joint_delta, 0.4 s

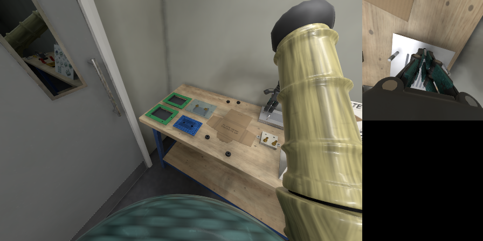R joints 123 4 -39 79 37 -56 71, 810 -582 70, 0 0 -100, 86 -51 1, 7. Torso joints 594. Base. Camera 133 2 596, 72 3 -70, 4 -100 0

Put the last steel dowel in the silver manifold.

R494502504500502507499493 B500500500
